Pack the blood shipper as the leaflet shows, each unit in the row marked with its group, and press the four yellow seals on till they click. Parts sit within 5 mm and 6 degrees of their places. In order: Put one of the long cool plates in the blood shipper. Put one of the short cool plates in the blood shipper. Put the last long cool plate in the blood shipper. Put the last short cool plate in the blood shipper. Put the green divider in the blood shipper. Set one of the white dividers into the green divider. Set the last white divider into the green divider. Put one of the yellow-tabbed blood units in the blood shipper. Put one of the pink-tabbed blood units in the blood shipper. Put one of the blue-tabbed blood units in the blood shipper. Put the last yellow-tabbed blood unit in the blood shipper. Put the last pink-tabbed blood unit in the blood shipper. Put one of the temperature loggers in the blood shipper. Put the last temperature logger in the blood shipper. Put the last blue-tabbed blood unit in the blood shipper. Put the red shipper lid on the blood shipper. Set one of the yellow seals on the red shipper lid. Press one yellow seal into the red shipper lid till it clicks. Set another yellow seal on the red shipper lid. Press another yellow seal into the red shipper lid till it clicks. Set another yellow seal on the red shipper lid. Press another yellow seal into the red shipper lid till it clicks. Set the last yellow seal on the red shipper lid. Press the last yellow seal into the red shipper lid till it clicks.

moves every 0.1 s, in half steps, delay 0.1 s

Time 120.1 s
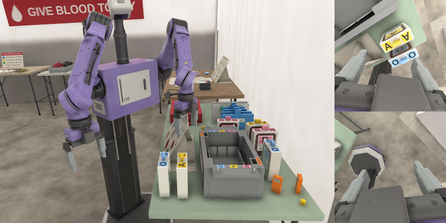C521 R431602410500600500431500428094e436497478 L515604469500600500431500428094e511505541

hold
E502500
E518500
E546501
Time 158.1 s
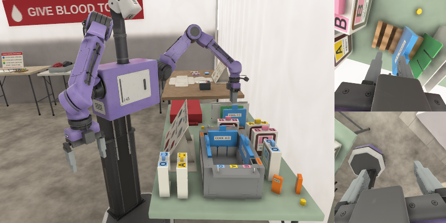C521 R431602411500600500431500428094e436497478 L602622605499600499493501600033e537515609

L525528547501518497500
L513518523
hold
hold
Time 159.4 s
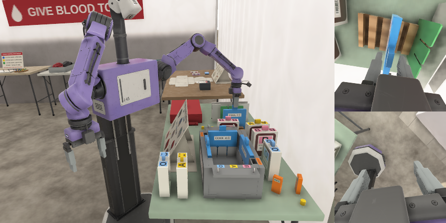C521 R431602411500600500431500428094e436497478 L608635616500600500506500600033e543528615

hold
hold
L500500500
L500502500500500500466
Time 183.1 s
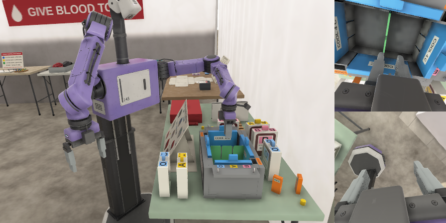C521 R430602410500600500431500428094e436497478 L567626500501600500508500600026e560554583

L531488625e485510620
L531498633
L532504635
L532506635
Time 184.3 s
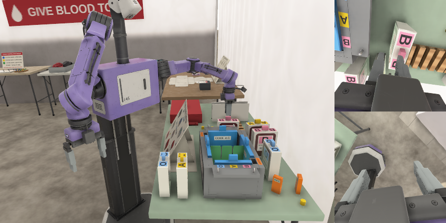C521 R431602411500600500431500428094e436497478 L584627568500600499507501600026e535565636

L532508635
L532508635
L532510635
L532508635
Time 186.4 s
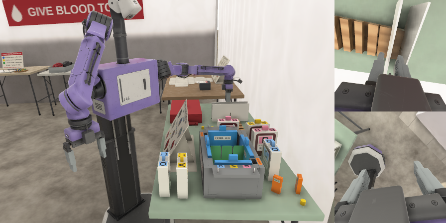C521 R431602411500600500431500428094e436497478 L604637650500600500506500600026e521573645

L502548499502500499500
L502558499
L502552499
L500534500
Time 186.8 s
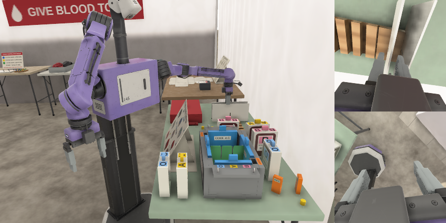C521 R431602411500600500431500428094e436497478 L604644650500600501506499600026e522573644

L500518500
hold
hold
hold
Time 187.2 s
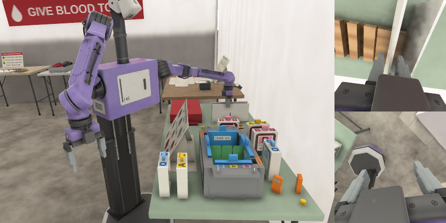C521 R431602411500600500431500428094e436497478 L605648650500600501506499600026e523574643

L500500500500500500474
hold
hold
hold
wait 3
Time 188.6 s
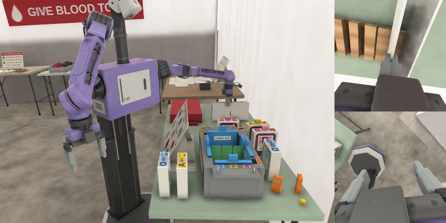C521 R431602411500600500431500428094e436497478 L605644650500600501506499600003e522573644

L497382499e492490507
L499382496500502500500
L497394490500504500500
L494412466500512500500
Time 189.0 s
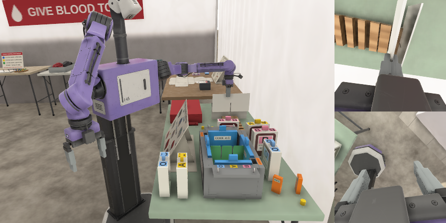C521 R431602411500600500431500428094e436497478 L604625650500600501506499600003e520571645

L487424439500522500500
L482438409500530500500
L477448388500536500500
L473460374498538501500
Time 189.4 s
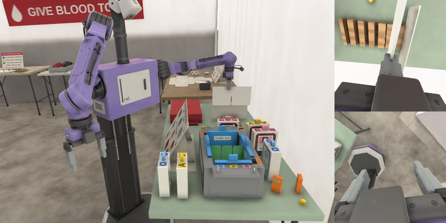C521 R431602411500600500431500428094e436497478 L603612642501600501517499599003e519569646

L473468368498538501500
L473474366499538503500
L473478366499538503500
L473478366498540501500
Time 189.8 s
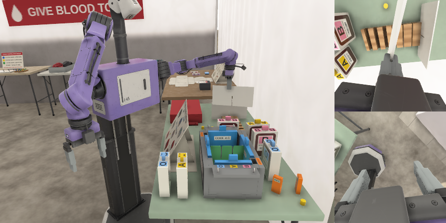C521 R431602411500600500431500428094e436497478 L598605620501600501538499592003e520567646

L470480365498540501500
L470478365500540500500
L470478365500538500500
L472478364500538500500
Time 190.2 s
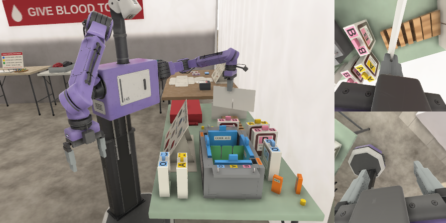C521 R431602411500600500431500428094e436497478 L593602598501600501559499581003e525565643

L472480364498538501500
L473478366498538501500
L471478369498538501500
L471478369500538500500
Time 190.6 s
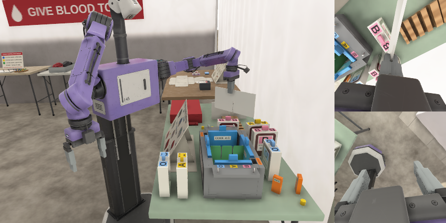C521 R431602411500600500431500428094e436497478 L589598574501600500575499566003e535562636

L471478369500538500500
L473478368500538500500
L473478368498538501500
L471478369498538501500
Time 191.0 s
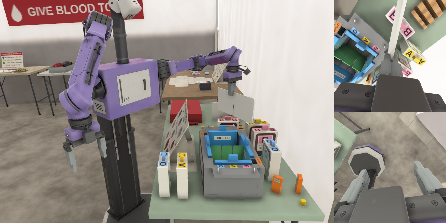C521 R431602411500600500431500428094e436497478 L583594549500600501590499544003e549556620

L471478369498538501500
L471478369498538501500
L473480366498540501500e538480387
L473484366497538499500
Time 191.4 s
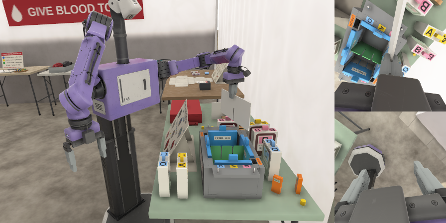C521 R431602411500600500431500428094e436497478 L578591526500600501597500523003e557551603

L474492370499538498500
L476506384499534498500
L480520403498528501500
L488538435498520501500
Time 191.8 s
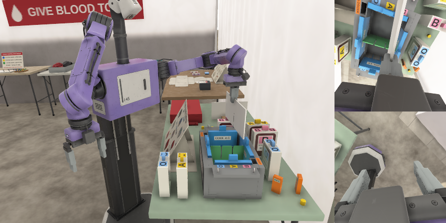C521 R431602410500600500431500428094e436498478 L574590504500600501600500501003e560550584

L495548464498512501500
L500538487
hold
hold
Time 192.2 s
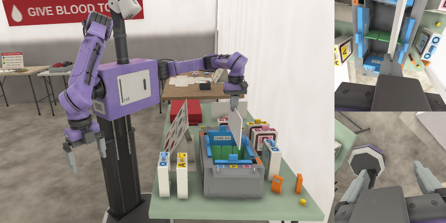C521 R431602410500600500431500428094e436498478 L572597498500600501600500493003e560552580

L498500501
hold
L500502500
L500518500499502498500e501516504
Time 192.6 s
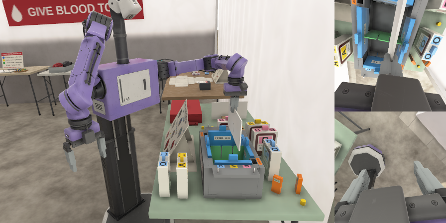C521 R431602411500600500431500428094e436498478 L572597498500600500600500493003e560553580

L500536500e502524506
L498548501e502532508
L498548501e502528506
L498544501e500522508
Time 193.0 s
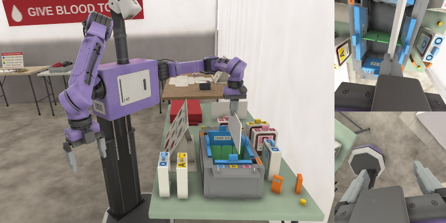C521 R431602411500600500431500428094e436498478 L572602498501600500600499492003e561556580

L500538500498500501500
L501538502
L500540500
L500554500
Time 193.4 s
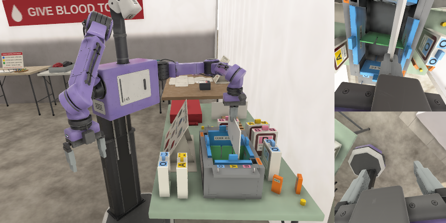C521 R431602411500600500431500428094e436497478 L572610498500600499600500492003e561560581

L500568500
L500574500
L498572501
L498560501e498530501
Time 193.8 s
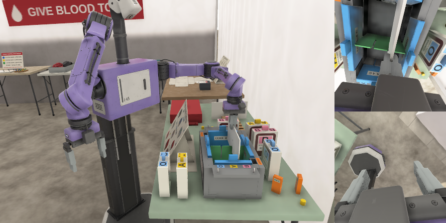C521 R431602411500600500431500428094e436497478 L572622498500600499600500492003e561565581

L498550501
L500550500
L500554500
L500564500
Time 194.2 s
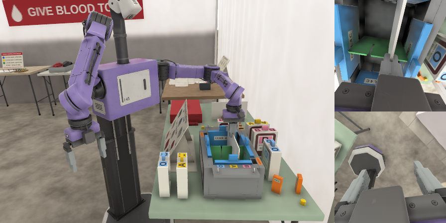C521 R431602411500600500431500428094e436498478 L572631498500600499600500492003e560568581

L498570501
L500562500
L500546500e496524495
L500524500
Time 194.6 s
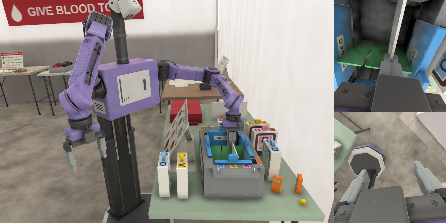C521 R431602411500600500431500428094e436498478 L572642498500600499600500492003e560572580

hold
hold
hold
hold
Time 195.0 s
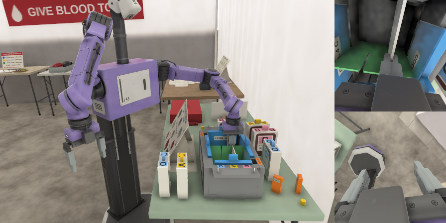C521 R430602411500600500431500428094e436498478 L572645498501600500600499492003e560574579

L501504502500500500523
hold
hold
hold
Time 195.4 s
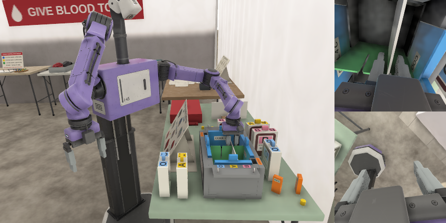C521 R431602411500600500431500428094e436498478 L572645498500600500600500492026e560574579

L500484500
L500458500
L500432500
L499414504
L502416520500496500500e503470524
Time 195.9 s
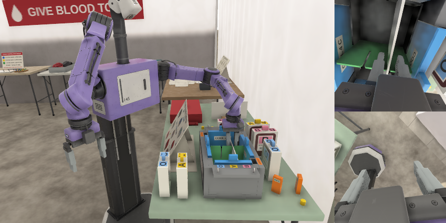C521 R431602411500600500431500428094e436498478 L572640498501600499600499492026e560572580

L508428546500486500500
L516448577501478502500
L520464605501470502500
L524480624501466502500
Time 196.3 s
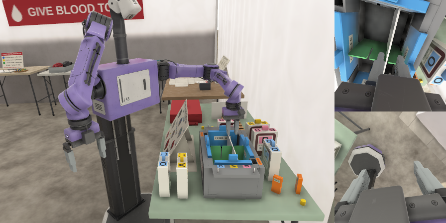C521 R431602410500600500431500428094e436498478 L574626506501600499600499501026e560565592

L525492635500462500500
L524500637500462500500
L525506639503462501500
L525508639503462501500
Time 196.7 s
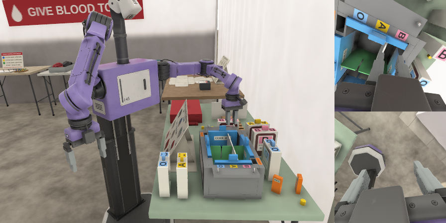C521 R431602411500600500431500428094e436498478 L578624526501600499598499520026e556563608

L527508638503460501500
L527510638501460502500
L527508638501462502500
L527508638500462500500
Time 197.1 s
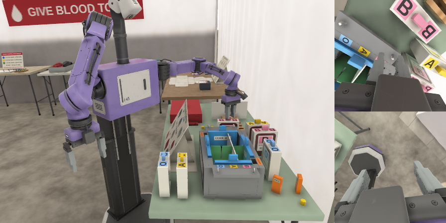C521 R431602411500600500431500428094e436498478 L583626550500600499591500542026e546562625

L527508638502462499500e431490568
Re501498497 L527508638502462499500e432486557
L527508638502462499500
L527508638500462500500
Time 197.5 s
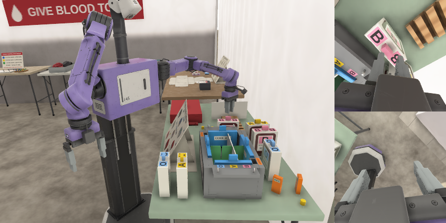C521 R431602411500600500431500428094e436497478 L587627574500600499579500561026e534560638

L526506636500462500500
L526506636500462500500
L526508636503462501500
L526508636503462501500
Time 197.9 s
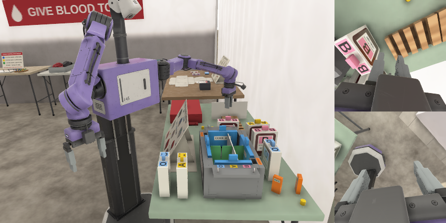C521 R431602411500600500431500428094e436497478 L592628597500600499563500578026e523559644

L526508636502462499500
L527506638500462500500
L527508638500462500500
L527508638500462500500
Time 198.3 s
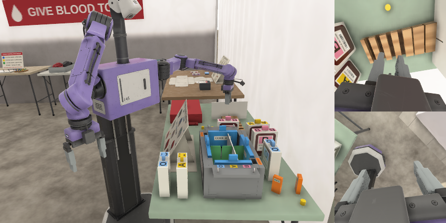C521 R431602411500600500431500428094e436497478 L597630621500600500544500590026e518559647

L526510636502462499500
L525512633502464499500
L525514626502466499500
L521520609502470499500
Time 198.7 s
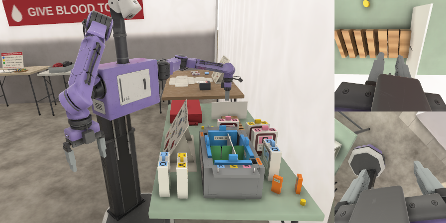C521 R431602411500600500431500428094e436497478 L601631645500600500522501598026e519560647

L517530581502476499500
L511530549
L505520524501494497500
hold
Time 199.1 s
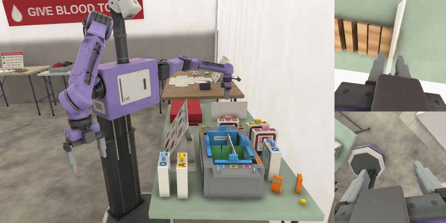C521 R431602411500600500431500428094e436497478 L605636661499600500507500600026e525562643

hold
hold
hold
L504524499
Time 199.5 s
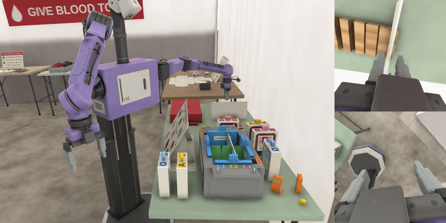C521 R430602411500600500431500428094e436497478 L605637662500600500506500600026e525562644

L504546501501500502500
L504558501
L503552501
L502534499
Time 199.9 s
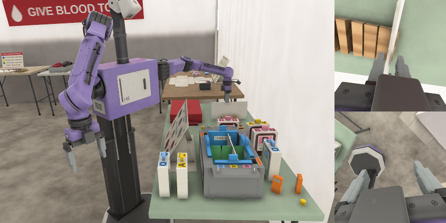C521 R431602411500600500431500428094e436497478 L605643662500600500506500600026e528563642

L500518500
hold
hold
hold
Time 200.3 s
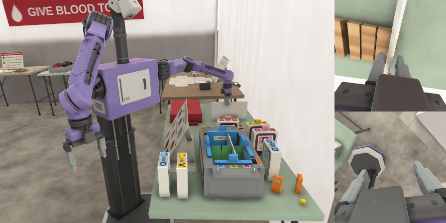C521 R431602411500600500431500428094e436497478 L605647662500600500506500600026e530564641

L500500500500500500474
hold
hold
hold
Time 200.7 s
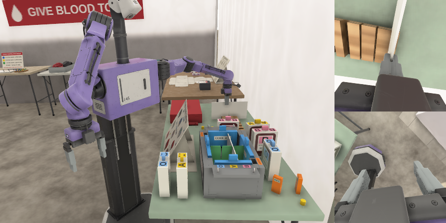C521 R431602411500600500431500428094e436497478 L606648662500600500506500600003e530564641

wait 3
L498500501
hold
hold
L498488501
L498472501
L500446500
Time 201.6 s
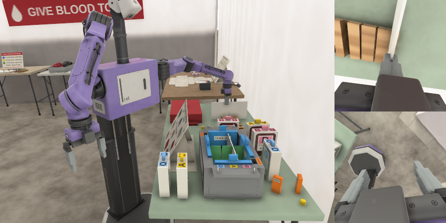C521 R431602411500600500431500428094e436497478 L605647662500600500506500600003e529564641

L498422501
L498396501
L497378499
L499374498
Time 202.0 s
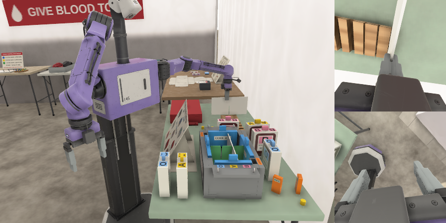C521 R431602411500600500431500428094e436497478 L605633662500600500506500600003e524561644

L499380496
L497398484500506500500
L492418469500512500500
L483436440500520500500
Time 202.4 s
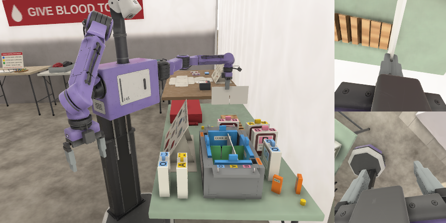C521 R431602411500600500431500428094e436497478 L605615661500600500507500600003e523559645

L475448414500526500500e467482515
L470460390500530500500
L466470377498534501500
L463480369498536501500
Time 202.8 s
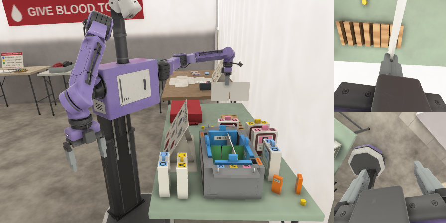C521 R431602411500600500431500428094e436497478 L602605649500600501521499598003e518556647

L463486367498536501500
L462488365498536501500
L462490365498536501500
L462490365498536501500
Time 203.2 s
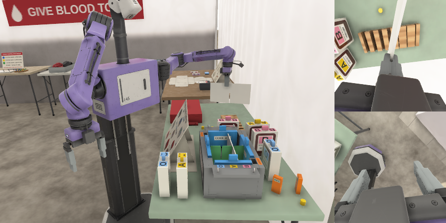C521 R431602411500600500431500428094e436497478 L595602627501600501541499591003e514555649

L461490363499538503500
L461490363499538503500
L462490365499536503500
L462490365498536501500
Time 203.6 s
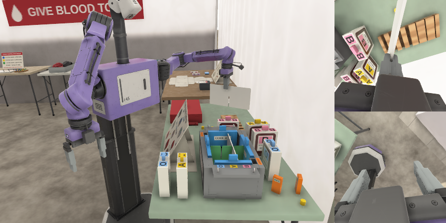C521 R431602411500600500431500428094e436497478 L589600604500600501560499580003e518555647

L463490367498536501500
L462490365498536501500
L463490367498536501500
L463488367498536501500
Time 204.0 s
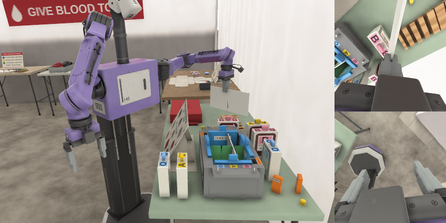C521 R431602411500600500431500428094e436497478 L582599581500600501575499566003e527556642

L463488367498536501500
L463488367500536500500
L463488367500536500500
L463488369500536500500
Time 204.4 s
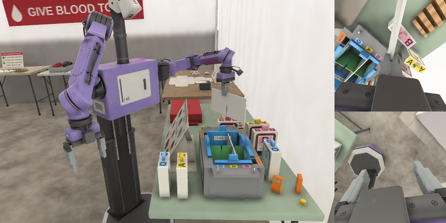C521 R431602411500600500431500428094e436497478 L575597555500600501589500545003e544559628

Re498500501 L463488369498536501500e569520399
L461488370497536499500e563518392
L461490368497536499500e555522382
L463490367497536499500e547512376
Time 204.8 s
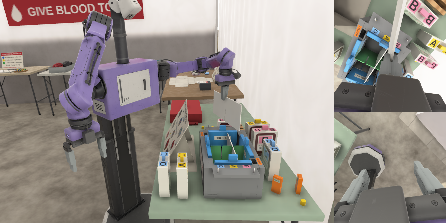C521 R431602411500600500431500428094e436497478 L570595535500600501596500528003e553561614

L463492369498536501500e537512371
L464496373500534500500e527504378
L468502384500532500500e516508384
L473514408499526498500
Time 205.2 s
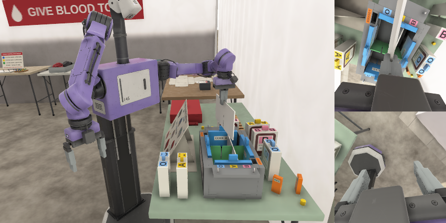C521 R431602411500600500431500428094e436497478 L562594510500600501600500504003e560564587

L482522436497520499500
L489520466
hold
hold
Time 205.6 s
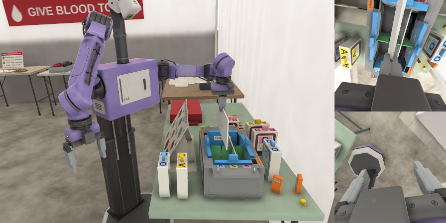C521 R431602410500600500431500428094e436497478 L559597499500600500600500493003e561566580

L501500502
hold
hold
hold
L502518499501502502500
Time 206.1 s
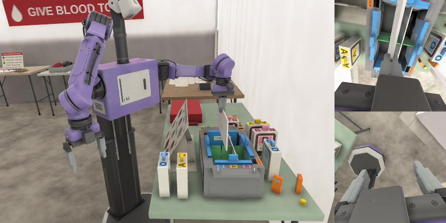C521 R431602410500600500431500428094e436497478 L559597499500600500600500493003e561566579

L501538497
L501550497
L499550498
L500544500
